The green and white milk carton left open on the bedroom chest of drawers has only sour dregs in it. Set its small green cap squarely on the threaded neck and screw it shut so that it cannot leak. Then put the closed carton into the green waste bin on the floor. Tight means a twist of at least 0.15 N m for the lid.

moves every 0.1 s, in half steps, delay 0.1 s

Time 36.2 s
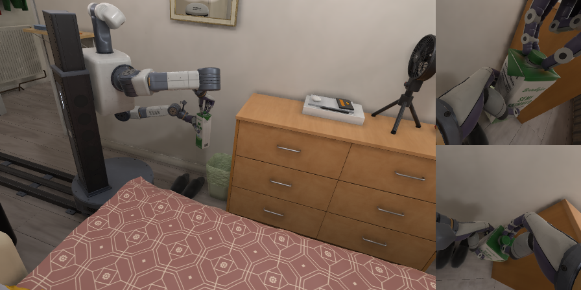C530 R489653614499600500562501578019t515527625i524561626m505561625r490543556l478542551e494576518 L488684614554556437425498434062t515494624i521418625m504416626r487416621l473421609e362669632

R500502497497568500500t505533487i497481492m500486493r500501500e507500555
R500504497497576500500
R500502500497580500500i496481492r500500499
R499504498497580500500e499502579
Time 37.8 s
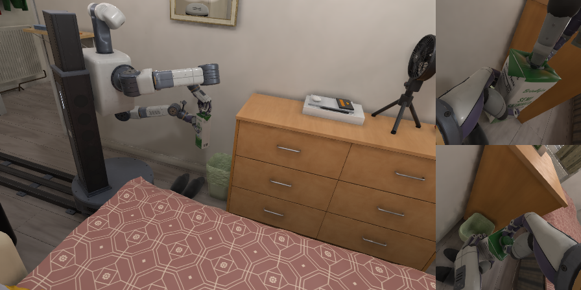C530 R489653613499600499594501466018t510528624i524559625m507562625r490543556l478542551e494580549 L488684614554556437425498434062t514495624i521418626m504417625r487416622l473421609e362669632

R499500498500504500500
R499500498500508500500t517534486
R500502500500510500500
R500502500500510500500
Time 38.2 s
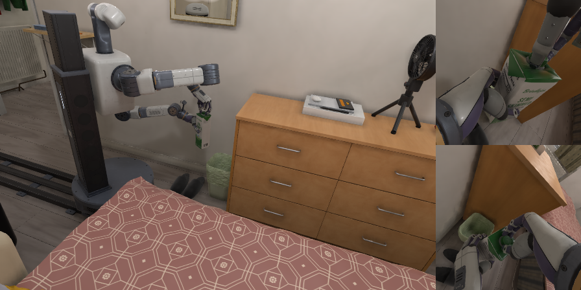C530 R488653613499600499593500464018t511528624i524559625m507562625r490543556l478542551e494580549 L488684614554556437425498434062t514495624i521418626m504417625r487416622l473421609e362669632

hold
Lt506469496i499516498
Rt517534486
hold
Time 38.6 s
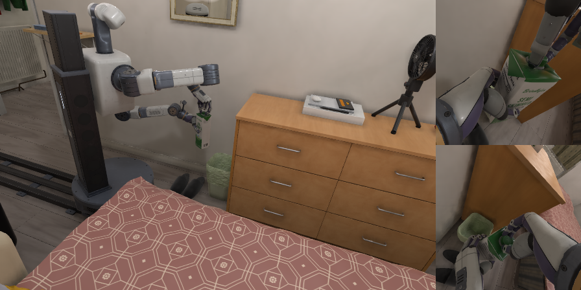C530 R489653613499600499592500461018t512528624i524559625m507562625r490543556l478542551e493580550 L488684614554556437425498434062t514495624i521418626m504417625r487416622l473421609e362669632

hold
R500500500500504500500
R500500500500508500500
R500502500500510500500
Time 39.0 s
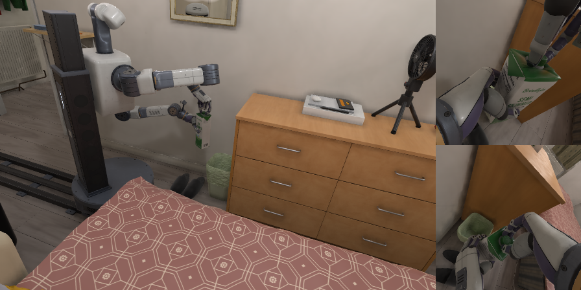C530 R489653613499600499592500460018t513527624i524560625m507561625r490543556l478542551e493580550 L488684614554556437425498434062t514494624i521418626m504417625r487416622l473421609e362669632

R500502500500510500500t517535485
hold
hold
R500500500500488500500t516533486i496483493 Lt506471497i500515499m500508499
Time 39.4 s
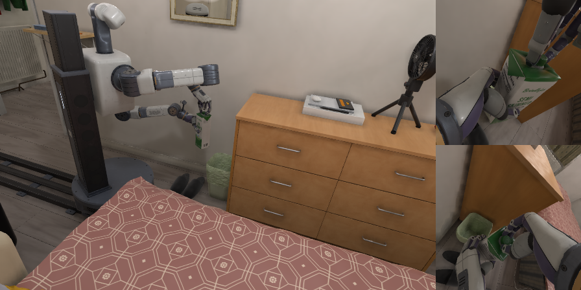C530 R489653613499600499590500457018t514527625i524560625m507561625r490543556l478542551e493581551 L488684614554556437425498434062t514494624i521418626m504417625r487416622l473421609e362669632

R500500500500472500500t514530489i497485494m498485493 Lt506474498i500514499m500507499r500504500
R502500499501462502500t513528490i497486495m498487494 Lt506475498i500513499
R500502500501464502500t510526491i497487495m498488495e505490472 Lt504482499i500510499m500505499r500503500
R500502500500476500500t508525492m499490496 Lt501494500i500503500m500502500r500501500
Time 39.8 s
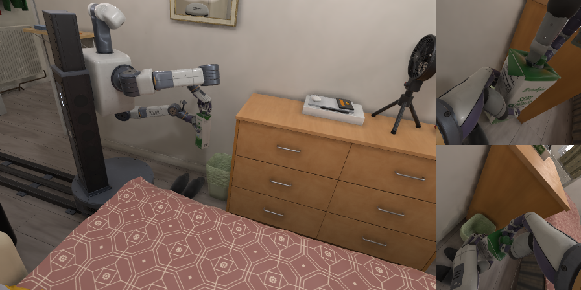C530 R489653613499600499597501475018t518527625i524560625m506560624r490543556l478542551e494580547 L488684614554556437425498434062t515495624i521418626m504417626r487416622l473421609e362669632

Rt507524492m499492496 Lt499501500i500499500m500499500r500499500l500499500
Rt506523493 Lt500503500i500497500m500497500r500496500l500496500
Ri499487496m500493497 Lt501504500i500495500m500495500r500495500l500494500
Rt502522494m501494498 Lt502510500i500484499m500485499r500486500l500485497
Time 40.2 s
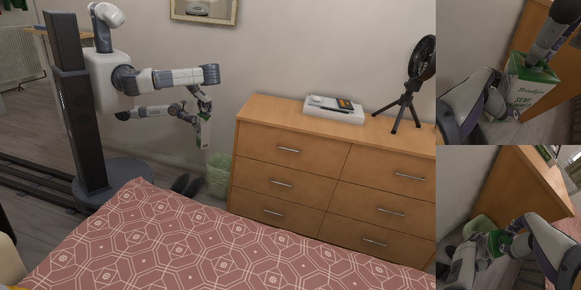C530 R489653613499600499598500483018t521527625i523561625m505559624r490543556l478542551e494579545 L488684614554556437425498434069t513499624i521416626m504414626r487414622l472418609e362668632

Rt499521493m501495498 Lt502510500i500487500m500485499
Rt497515496i498489496m501497499l500500499 Lt501505500m500491499r500492499
Rt496514496 L497500503t500503500i500494500m500494500r500494499l500494498
L484496518t500504499i500493498m500494500r500492500l500493497
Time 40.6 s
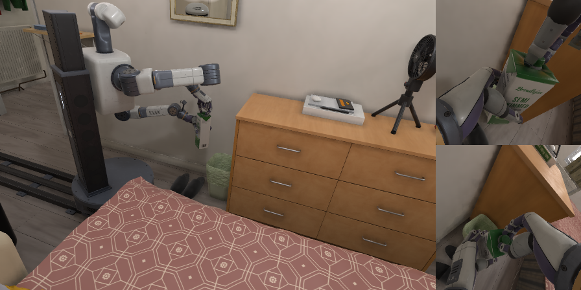C530 R489653613499600499598500482019t521527625i525561626m506560625r490543556l478542551e494579545 L488684614554556437425498434093t515508624i521401626m504400625r487401622l472404606e362668632

Ri498490497 L467490538r500494500l500493497
L446484561r500496500l500495497
L434480577
R516500500500492500500 L426480586i500499500
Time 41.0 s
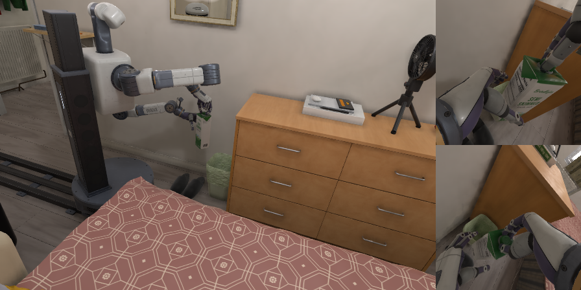C530 R489653613499600499598501482019t518527625i525561626m506561625r490543556l478542550e494579545 L481681622554556438426498433096t515512623i521395624m504394625r487393622l472397603e356669637

R531500500500484500500t499515496 L423480588e423482580
R550502500500476500500 L427484585
R558502501500472500500t499517495m500493497 L433484579
R562502500500468500500t499519495i497489496m499492497 L448488559
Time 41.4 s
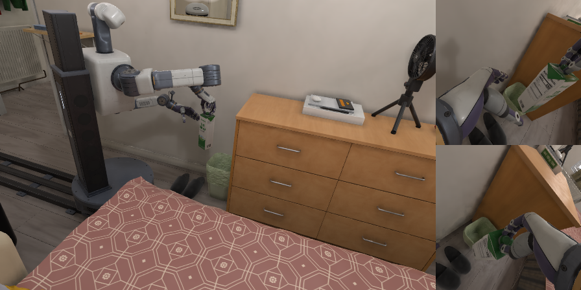C530 R497654613499600499600501496019t517527625i525561626m506561625r490543556l478542550e495579539 L465677641554556438426498433096t515513623i521394624m504394625r487393622l472395602e338665654

R564502498502468499500t500520494i497488496m499491496 L464492541
R567502499503468500500e501496452 L481496521
R565504500503468500500
R565502500502466499500
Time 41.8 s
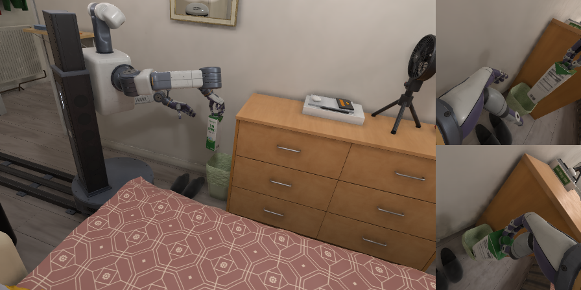C530 R509655613499600499599501516019t515527625i524560626m505561625r490543556l478542550e496579532 L460676647554556438425498433096t515513623i521394624m504394625r487393622l472395602e333662658

R564502498502468499500
R562502500502468499500
R558504501502470499500
R547504500502476499500
